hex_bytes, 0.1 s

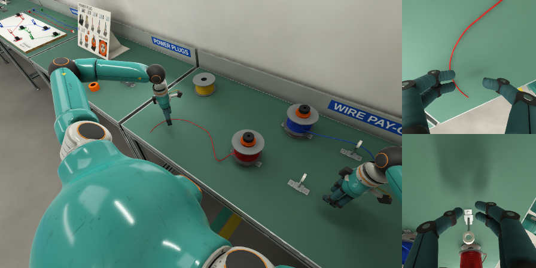R 356 666 297, -17 98 15, -64 0 -77, 22, tips 0 -20 145, 12 19 147, -12 19 146. L -208 682 696, 0 100 1, 24 1 -97, 44, tips 0 31 129, 12 -30 131, -12 -30 131. Base. Camera 744, -7 76 65, 100 9 0

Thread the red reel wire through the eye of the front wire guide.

800800800800800800D2980080080080080080080080080079477C8387FD80072FA72800800800800800800800800800800800800
